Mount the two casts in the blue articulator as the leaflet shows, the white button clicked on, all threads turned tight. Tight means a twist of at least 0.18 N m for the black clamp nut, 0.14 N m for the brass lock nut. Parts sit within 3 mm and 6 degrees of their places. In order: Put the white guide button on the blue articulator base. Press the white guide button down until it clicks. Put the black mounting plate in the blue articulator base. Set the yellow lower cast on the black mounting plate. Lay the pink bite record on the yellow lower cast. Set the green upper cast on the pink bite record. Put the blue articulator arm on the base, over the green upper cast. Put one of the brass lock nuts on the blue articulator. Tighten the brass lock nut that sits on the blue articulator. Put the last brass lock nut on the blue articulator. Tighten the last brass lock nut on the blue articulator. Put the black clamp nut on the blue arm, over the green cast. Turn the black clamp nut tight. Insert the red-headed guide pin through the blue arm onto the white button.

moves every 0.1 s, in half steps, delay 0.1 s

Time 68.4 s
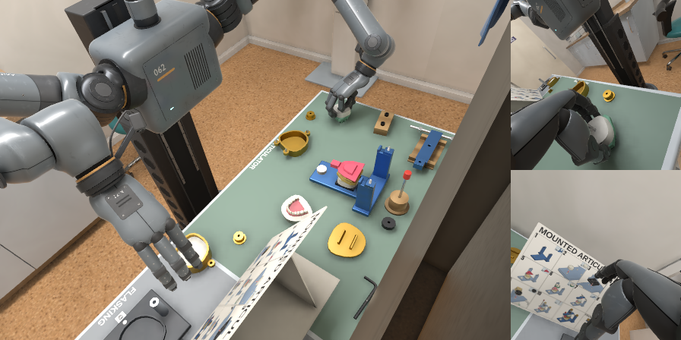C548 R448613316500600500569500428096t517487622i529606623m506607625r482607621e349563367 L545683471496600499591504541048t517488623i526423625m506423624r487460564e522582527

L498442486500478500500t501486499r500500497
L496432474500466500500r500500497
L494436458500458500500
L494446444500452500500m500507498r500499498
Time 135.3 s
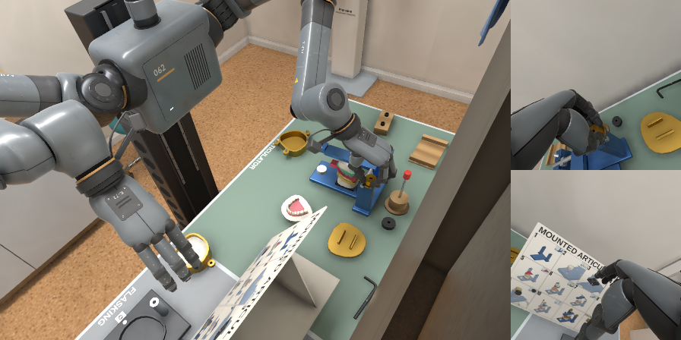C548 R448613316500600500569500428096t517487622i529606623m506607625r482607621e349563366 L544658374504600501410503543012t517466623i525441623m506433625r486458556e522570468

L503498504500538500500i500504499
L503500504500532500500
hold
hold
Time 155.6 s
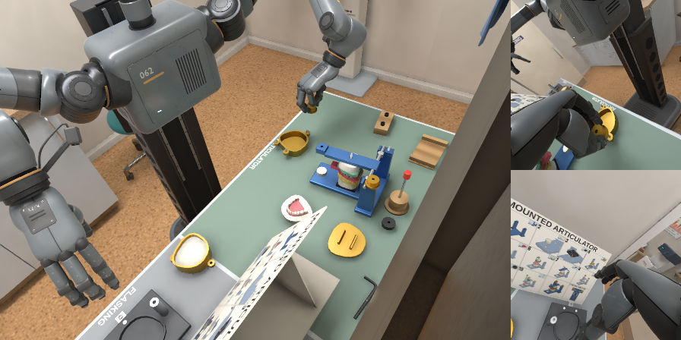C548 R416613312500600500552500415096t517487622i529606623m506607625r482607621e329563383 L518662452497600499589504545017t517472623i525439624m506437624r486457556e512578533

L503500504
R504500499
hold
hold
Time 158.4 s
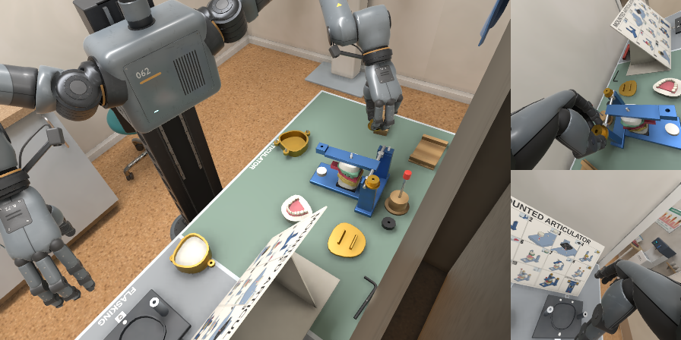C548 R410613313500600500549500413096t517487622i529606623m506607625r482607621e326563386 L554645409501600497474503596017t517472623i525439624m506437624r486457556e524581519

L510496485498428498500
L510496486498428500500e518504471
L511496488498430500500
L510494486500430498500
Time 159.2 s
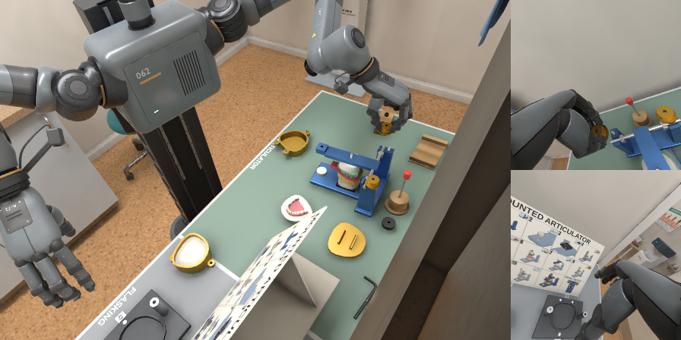C548 R410613313500600500549500413096t517487622i529606623m506607625r482607621e326563386 L559644403504600499403504523017t517472623i525439624m506438625r486457556e533585503

R500500500 L509504493502452500500e513502446
L507504493502458500500
L505504491500462500500
L505508491500464500500
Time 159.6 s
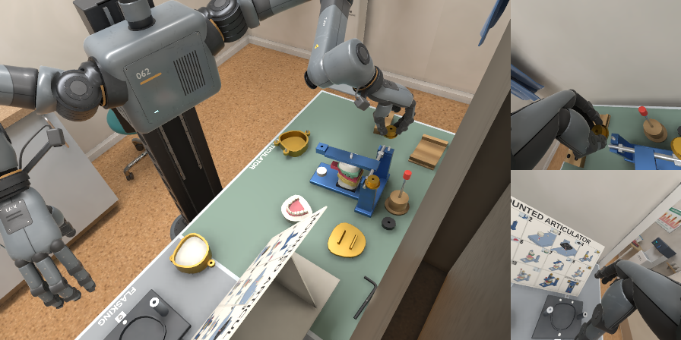C548 R410613313500600500549500413096t517487622i529606623m506607625r482607621e326564386 L561645401504600500401504488017t518472624i525439624m506438625r486457556e536587490

L503512494500466500500
L503516495500468500500
L502522498500478500500
L500524500500488500500
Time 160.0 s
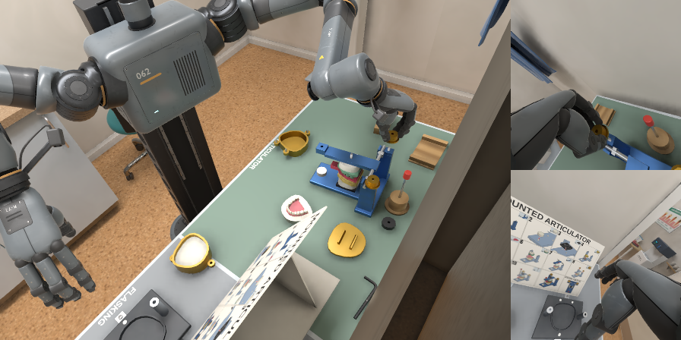C548 R410613313500600500549500413096t517487622i529606623m506607625r482607621e326564386 L562648399504600501407504463017t518472624i525439624m506438625r486457556e537589481

L498520502
L500512500t500487496
L500506500
hold
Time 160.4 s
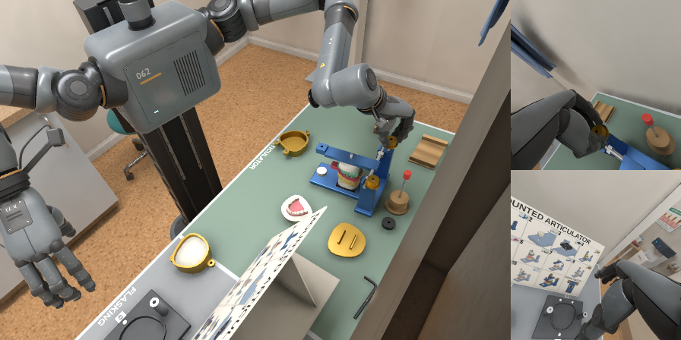C548 R410613313500600500549500413096t517487622i529606623m506607625r482607621e326564386 L562652399504600501408504460017t517471623i525439624m506437625r486457556e537591479

hold
L500500500
hold
L500500502
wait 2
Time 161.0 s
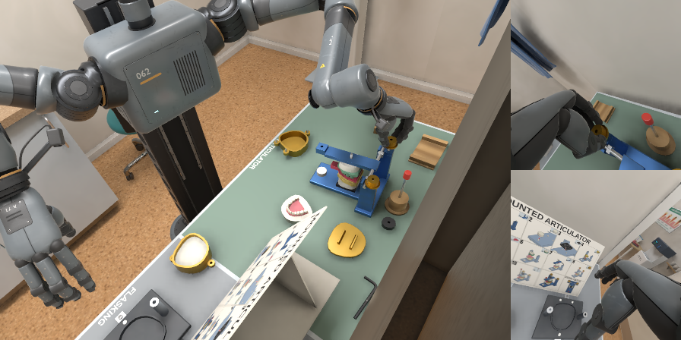C548 R410613313500600500549500413096t517487622i529606623m506607625r482607621e326564386 L562652400504600501408504460017t517471623i525439624m506437625r486457556e538592479

hold
L500506502506500501500
L500514502510500503500
L500516500
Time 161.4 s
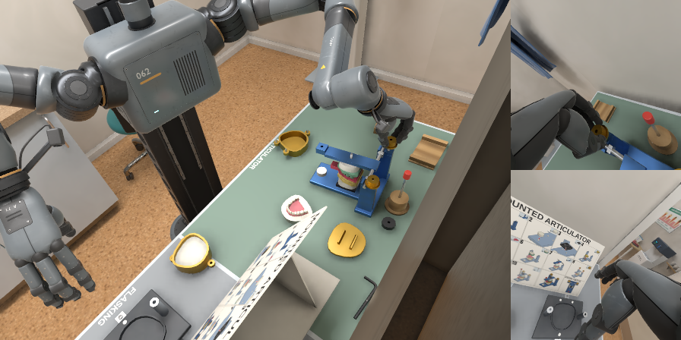C548 R410613313500600500549500413096t517487622i529606623m506607625r482607621e326564386 L562653400503600504408504460017t517471623i525439624m506437625r486457556e538592479

L500512500
L500510500
L500510500500500500500
L500508500
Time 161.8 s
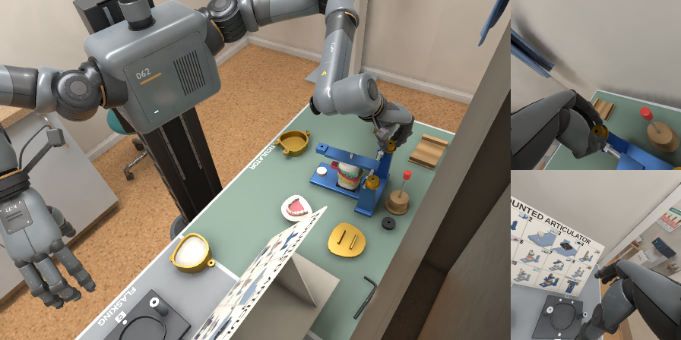C548 R410613313500600500549500413096t517487622i529606623m506607625r482607621e326564386 L562656400502600506408504461017t517471623i525439624m506437625r486457556e538593477

L500506500
hold
hold
hold
R500500500 L498502500500506500500t501484496i500507498m500509496r500500501
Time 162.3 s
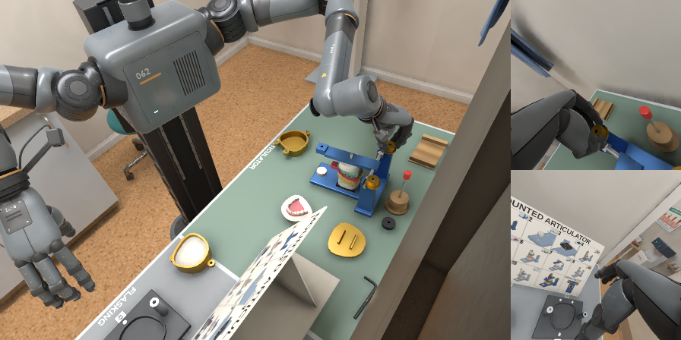C548 R410613313500600500549500413096t517487622i529606623m506607625r482607621e326564386 L562657400502600506408505460017t517471623i525439624m506437625r486457556e538594477

L498502500500514500500t502475492i499511497m500514494
L496502501500532500500t503472490i499513496m500515493
L498500500500552500500i499514495m500516492e498486545
L498500502500578500500t502475491m500515493
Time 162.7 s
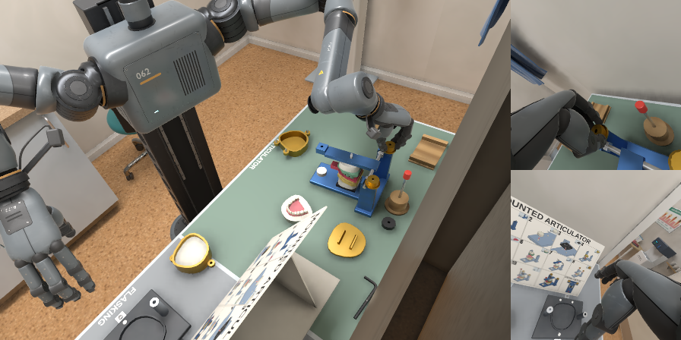C548 R410613312500600500549500413096t517487622i529606623m506607625r482607621e326564386 L562657400504600506403505477015t517470623i525439625m506437625r486457557e538593480

L498500502500596500500t502477492i499512496m500514494r500500499
L497500505502604500500t502479493i499510497m500513495
L499502506502606500500t502481494i499509497m500512495
L499502506500600500500t501483494m500511495
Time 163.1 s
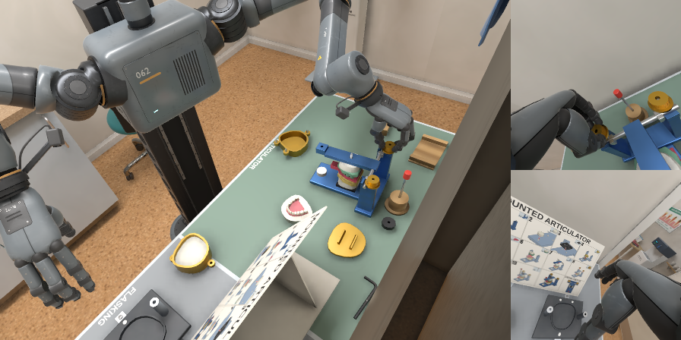C548 R410613313500600500549500413096t517487622i529606623m506607625r482607621e326563386 L561657400506600503412504548015t517470623i525439625m506437625r486457556e535590498

L501502508500594502500t500485496i499508498m500510496
L503502506500580502500t500486496
L503502506498558500500t500485495i499509497m500511495
R502500502 L503502506498534500500
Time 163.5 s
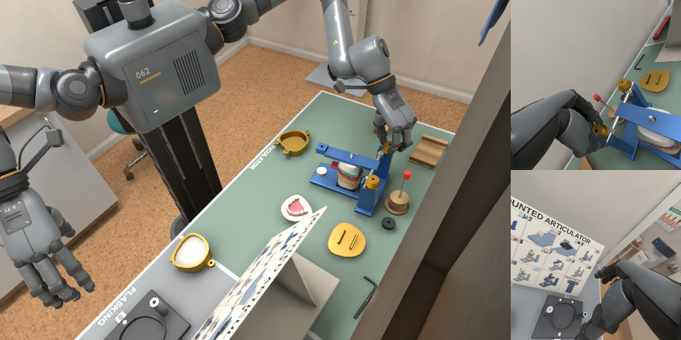C548 R410613312500600500549500413096t517487622i529606623m506607625r482607621e326563386 L561657400506600498459504591016t518471623i525439625m506437625r486457556e531587509

hold
Lt500484495
Lt500480493i499511496m500513494
Lt500478493i499512496
L503502504502514502500e499492496
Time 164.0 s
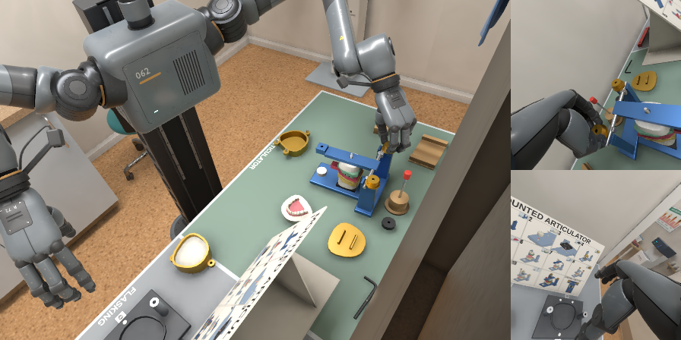C548 R410613313500600500549500413096t517487622i529606623m506607625r482607621e326563386 L561657400506600497469505595016t518470623i525439625m506438625r486457556e530586510

L502502502502532502500m500514494
L503502504502548500500t500479493
L503502504502558500500t500480493i499511496m500513494
L503504504502562502500t500481494i499510497
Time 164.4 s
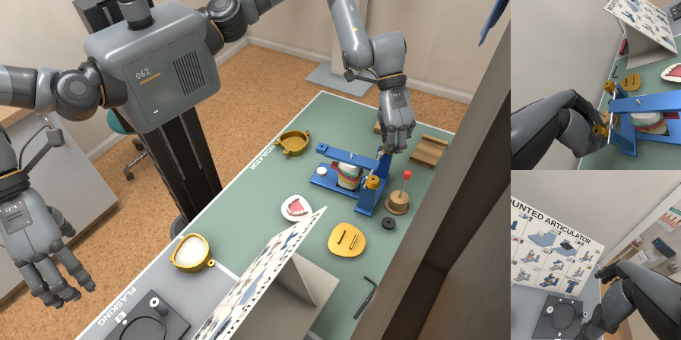C548 R410613313500600500549500413096t517487622i529606623m506607625r482607621e326563386 L561657401506600496495504600015t517470623i525439625m506437625r486457556e531585508

R500498500 L502504502502570502500t500482495m500512495
L502502502500582502500
L504502501500590502500i499509497
L504502501500596502500t500483495m500511495
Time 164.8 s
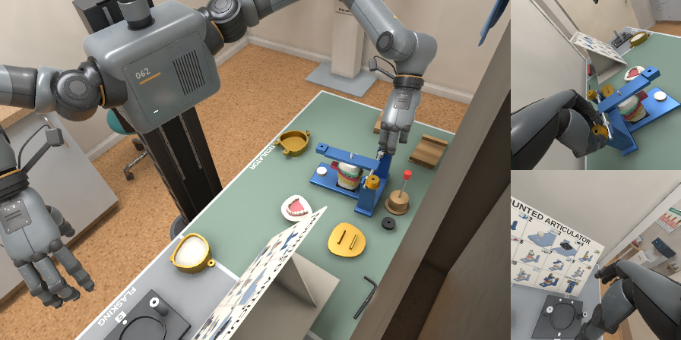C548 R410613313500600500549500413096t517487622i529606623m506607625r482607621e326563386 L561657401503600494549504587016t517471623i525439625m506437625r486457556e534588500

L504502501502596502500t500484495i500508497
L504502499502598502500t500485496m500510496e511532391
L504502499502600502500t500486496i500507498
L504504499502598502500t500485496i500508498
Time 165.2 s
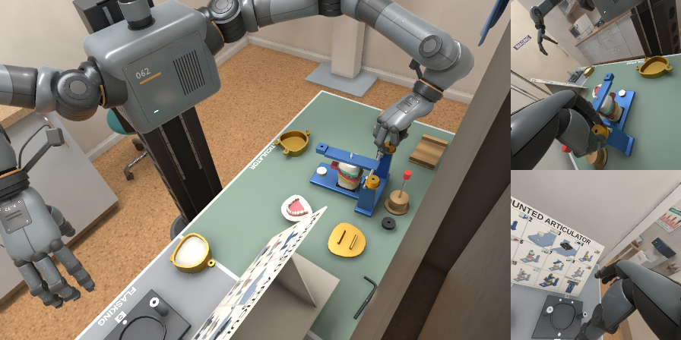C548 R410613313500600500549500413096t517487622i529606623m506607625r482607621e326563386 L562657401498600494595504531016t517471624i525439624m506437625r486457556e538596481

L504502497502586502500t500484495m500511495e483514401
L502502498502564500500
L502502498502542500500
Lt500485496m500510496
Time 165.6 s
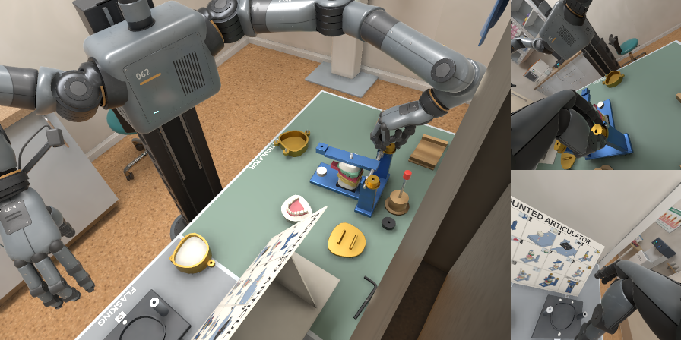C548 R410613313500600500549500413096t517487622i529606623m506607625r482607621e326564386 L562657401495600496597504475016t517471623i525439625m506438625r486457556e536599462

L500502498500506500500
hold
hold
L500502498502498500500t500492498i500504499m500506498
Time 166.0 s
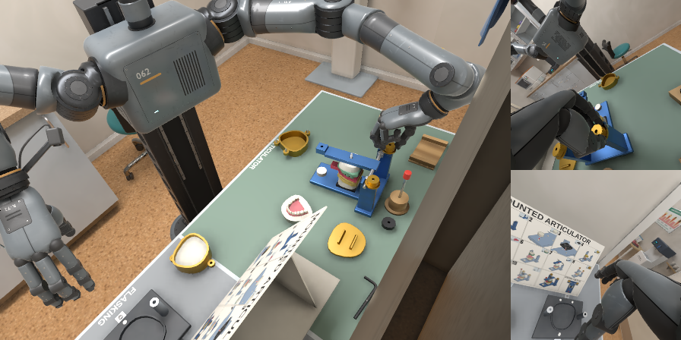C548 R410613313500600500549500413096t517487622i529606623m506607625r482607621e326564386 L562657401495600496595504470016t517471624i525439625m506437625r486457556e535599460

L500500500502494500500t500499500i500501500m500501500
L500500500500490502500t500501500i500499500m500499500
L500500500500486502500t500501500i500498500m500498500
L500500500500468500500t500502500i500498500
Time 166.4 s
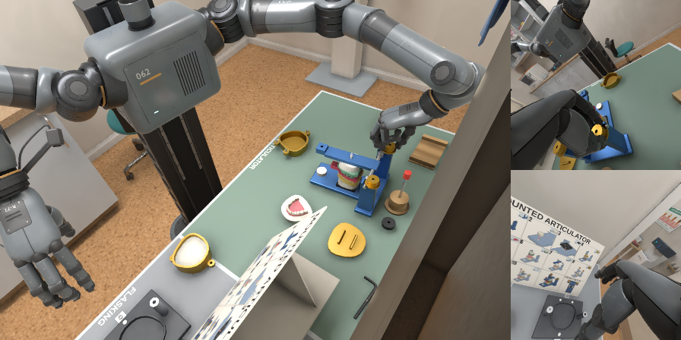C548 R410613313500600500549500413096t517487622i529606623m506607625r482607621e326564386 L562657401494600497597505475019t517473624i525438625m506436625r486457556e535599460

L498500500500446500500t500502500i500497500m500498500
R500500502 L498500502500422500500t500507499i501490499m500493499r500501503e513482581
L498498502500402500500t500504500i501490499r500502506
R500500502 L496498503498396500500i501494500m500496500r500503507
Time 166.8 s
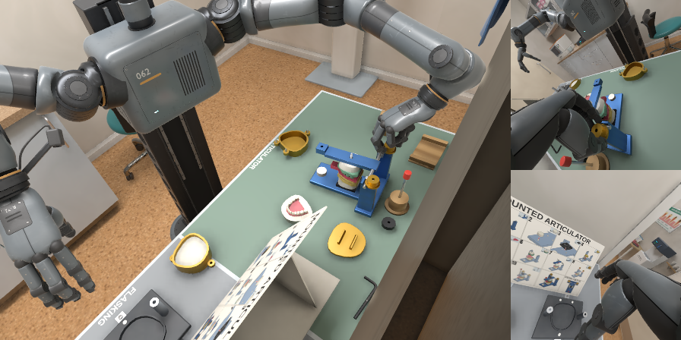C548 R410613312500600500549500413096t517487622i529606623m506607625r482607621e326564386 L562657401497600495597504523029t517477623i525432625m506431625r487458558e538598472

L494498501498394500500i500499500m500499500r500501506e489464614
L496498501498396500500r500500505
L498498498500398498500i500501500
R498500498 L495500497500412498500i500501500e476464562
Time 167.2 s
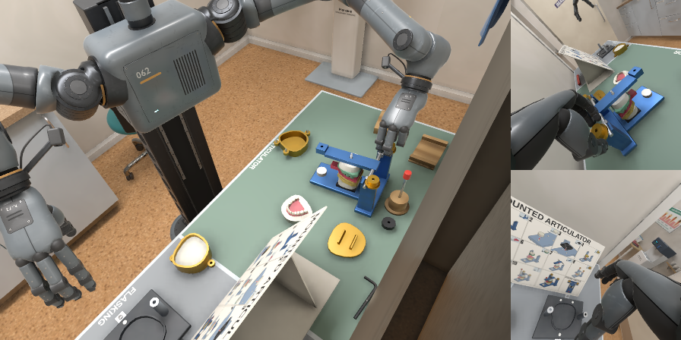C548 R410613313500600500549500413096t517487622i529606623m506607625r482607621e326563386 L562657401502600495552503585033t517478624i526428624m506429625r487460565e536591495

L495498497498428498500
L500500498498434498500
L500500498498436500500
L500500498498438500500
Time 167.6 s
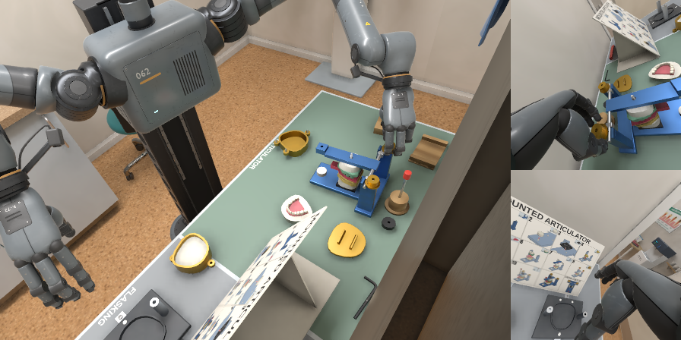C548 R410613313500600500549500413096t517487622i529606623m506607625r482607621e326563386 L562657401505600497498503600033t517478624i526429625m506429625r487460566e532585506

L497500496498436498500
L497500496500434498500
L499500496500426498500e506500487
L503496495498418498500
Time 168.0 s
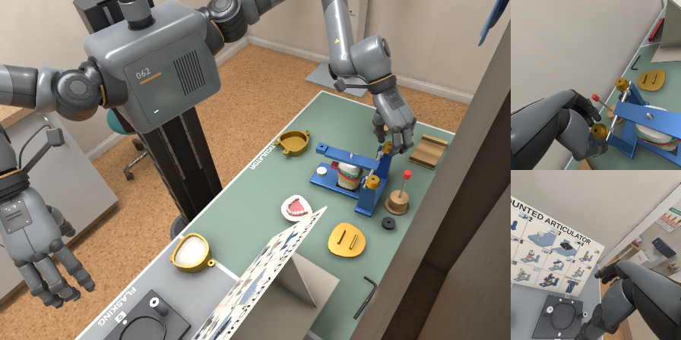C548 R410613313500600500549500413096t517487622i529606623m506607625r482607621e326563386 L561657401506600500451503587033t517478624i526429625m506429625r487460566e531585508

L503496495498408498500
L503500495498398500500
L501500496498394500500
L502500498500392500500e519510401
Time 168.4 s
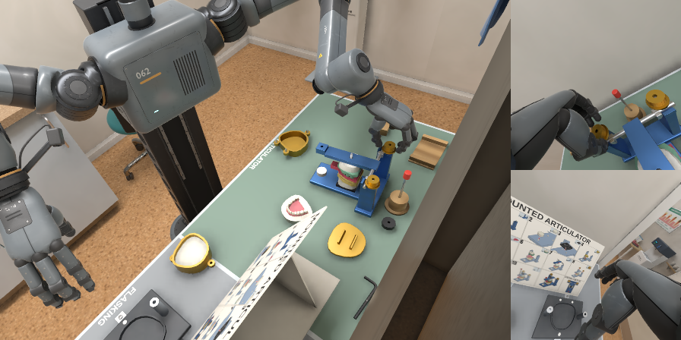C548 R410613313500600500549500413096t517487622i529606623m506607625r482607621e326563386 L561657400505600503406504533033t517478624i526429625m506429625r487460566e535587499

L504500497502394500500
L502498498502394500500
L500500500502392500500e497514404
L500502502502392502500e487494405
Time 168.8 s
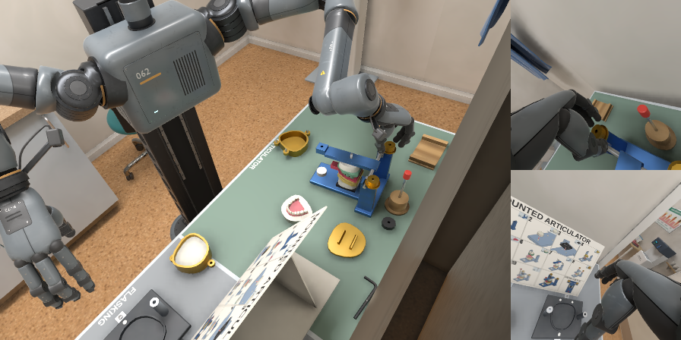C548 R410613313500600500549500413096t517487622i529606623m506607625r482607621e326563386 L562657400502600505411504455033t517478624i526429625m506429625r487460566e537590478

L502502502502394502500e477472408
L500498502500394502500e470460411
L500496502500412500500e470466427
L500496500500438500500e475478451
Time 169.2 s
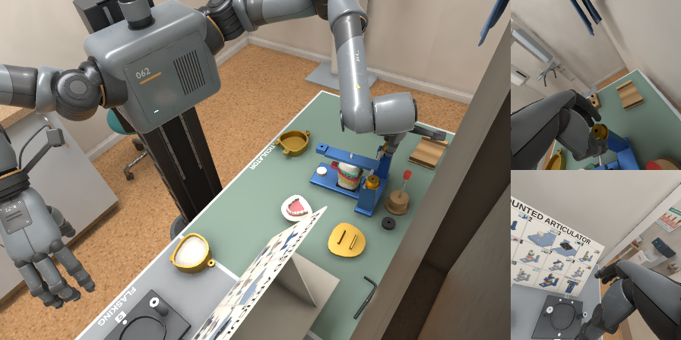C548 R410613312500600500549500413096t517487622i529606623m506607625r482607621e326563386 L563657400497600506470505405032t517478624i526429625m506429625r487460566e533586458

L500498500500464500500
hold
hold
hold
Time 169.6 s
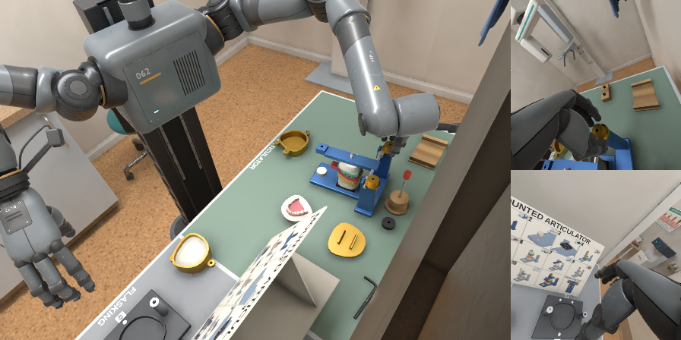C548 R410613313500600500549500413096t517487622i529606623m506607625r482607621e326563386 L563657400496600505493505400032t517478624i526429625m506429625r487460566e529583451

L498502500500502500500t500498500m500501500e495490497
L500502500500504500500t500494500i499506500m500505500e495490497
L500500500500510500500i499510500e498492500
L500500500500516500500t500495500i500505500m500505500
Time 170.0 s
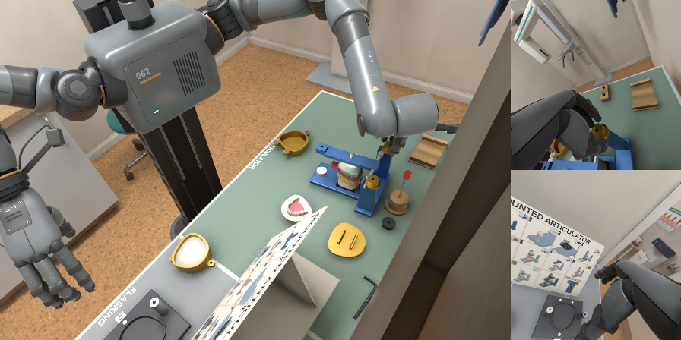C548 R410613312500600500549500413096t517487622i529606623m506607625r482607621e326563386 L563657400496600505490505401027t517475624i525432625m506432625r487460566e529582450

L500500500500532500500t500495500i500505500m500505500
L500500498500552500500t500495500i500499500m500505500
L500498498500576500500t501492498i500505499m500504499
L498498498500596500500t502476490i499513495m500511494r500500498e510468559
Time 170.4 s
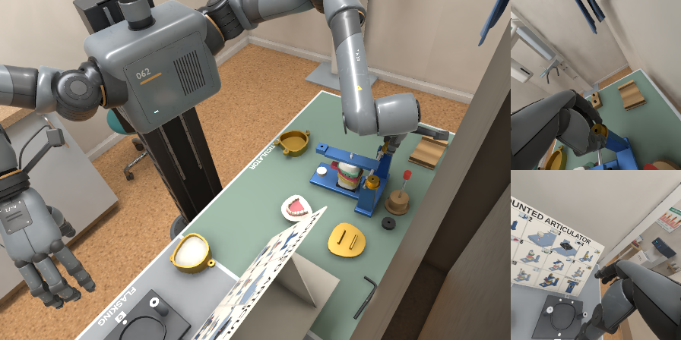C548 R410613312500600500549500413096t517487622i529606623m506607625r482607621e326564386 L563657400498600506459505409019t517471624i525436625m506435625r487460566e530580454

L498500500500602500500t504465483i498519493m500517491r500500497
L498498500500604500500t503470486i499515494m500515492
L498496502500604500500t503469487i499516495m500516493r500500497e508484592
R502500502 L498496502500606500500r500500497
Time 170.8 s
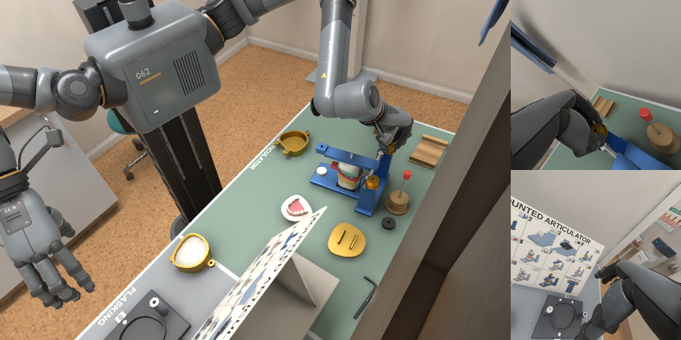C548 R410613312500600500549500413096t517487622i529606623m506607625r482607621e326563386 L562657400502600507407505464014t518468623i525438624m506436624r487459564e532574469

L500498502498604500500t502470488
L501498504498604500500t502473489i499513495m500514494r500500497
L501498504500604500500t502477491i499511496m500512495
R498500500 L500498502500602500500t501480493i499509497m500510496r500499497
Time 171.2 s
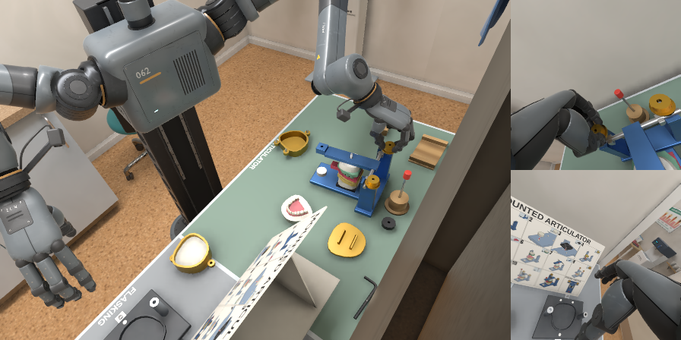C548 R410613313500600500549500413096t517487622i529606623m506607625r482607621e326563386 L561657400506600503410504543015t517469623i525439624m506436625r487459560e533575491

L503498504500590500500t501482494i499508497
L503498504500578502500t501483495i499507498m500509496r500499498
L502500502500572502500t501484495r500499499
L504500501500560500500t501483495i499508498r500499499
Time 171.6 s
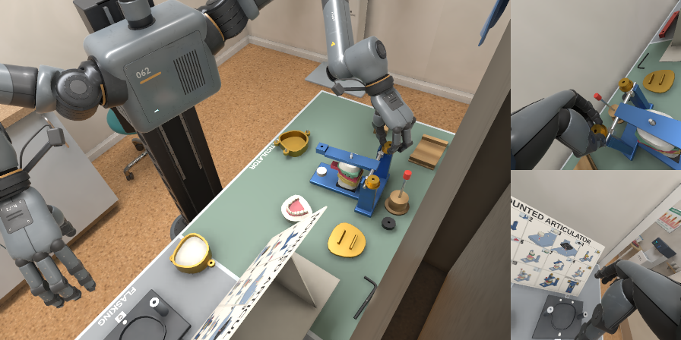C548 R410613313500600500549500413096t517487622i529606623m506607625r482607621e326563386 L561657400506600499455503589016t517469623i525438624m506436625r487458557e530577505

L504498501500546500500t501481494m500510496r500499499
L502498500500524500500t501479493i499509497
hold
L502498500500500500500t501480493
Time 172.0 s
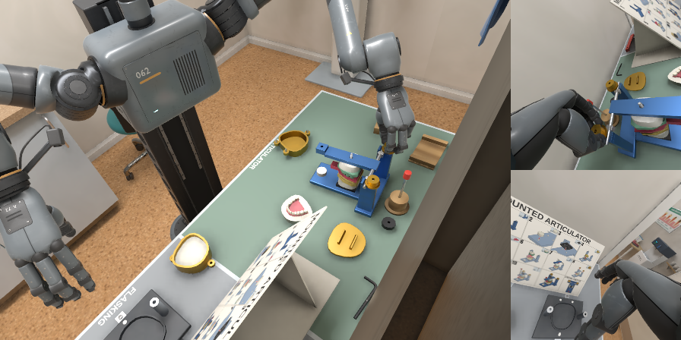C548 R410613313500600500549500413096t517487622i529606623m506607625r482607621e326563386 L561657401506600497482504598015t517470623i525439624m506436624r486457556e529576505

hold
Lt501483495i500506498m500508497
Lt501490497i500503499m500505498
L502498498500498500500t500497500i500501500m500502500
L502498498500496500500t500501500i500499500m500499500
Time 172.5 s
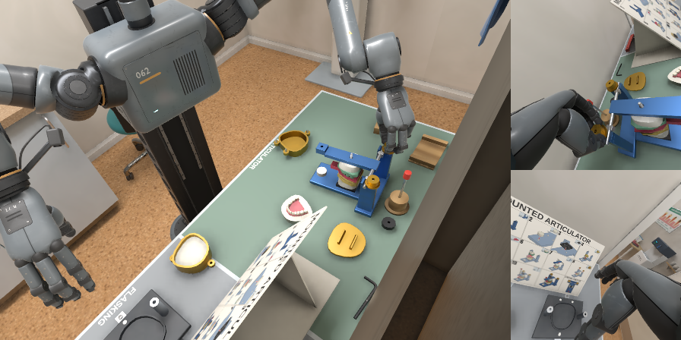C548 R410613313500600500549500413096t517487622i529606623m506607625r482607621e326563386 L561657401506600497481504598016t517470623i525439624m506436625r486457556e529576505

L502498500500492500500t500501500
L502500500500482500500t500501500i500498500m500498500
L500500500500464500500t500501500i500497500m500497500
L500500500500446500500t500505499i501493500m500494500r500501502
